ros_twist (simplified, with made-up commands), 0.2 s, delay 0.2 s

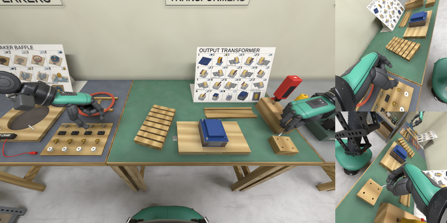R 407 -475 116, 1 1 -100, -1 100 1, 1, tips 15 39 124, 24 56 125, 6 54 125, -10 41 63, -21 39 57. L 401 264 166, -12 -12 -99, -71 70 1, 26, tips 15 -18 125, 15 -75 126, 6 -43 74, -10 -40 66, -22 -39 60. Base. Head 0 42. Camera 121 -1 516, 68 0 -73, 0 -100 0

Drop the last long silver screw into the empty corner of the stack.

right_twist: {linear: {x: 0.036, y: 0.162, z: 0.162}, angular: {x: 0.14, y: -0.13, z: 0.26}}
right_gripper: {position: 0.000}
right_thumb: {thumb_x: 0.000, thumb_y: 0.000, thumb_z: 0.000}
right_index: {index_x: 0.000, index_y: 0.000, index_z: 0.000}
right_middle: {middle_x: 0.000, middle_y: 0.000, middle_z: 0.000}
right_ring: {ring_x: 0.000, ring_y: 0.000, ring_z: 0.000}
right_little: {little_x: 0.000, little_y: 0.000, little_z: 0.000}
left_twist: {linear: {x: 0.000, y: 0.000, z: 0.000}, angular: {x: 0.00, y: 0.00, z: 0.00}}
left_gripper: {position: 0.026}
left_thumb: {thumb_x: 0.000, thumb_y: 0.000, thumb_z: 0.000}
left_index: {index_x: 0.000, index_y: 0.000, index_z: 0.000}
left_middle: {middle_x: 0.000, middle_y: 0.000, middle_z: 0.000}
left_ring: {ring_x: 0.000, ring_y: 0.000, ring_z: 0.000}
left_little: {little_x: 0.000, little_y: 0.000, little_z: 0.000}
cmd_vel: {linear: {x: 0.000, y: 0.000}, angular: {z: 0.00}}
head: {pan: 0.00, tilt: 0.00}
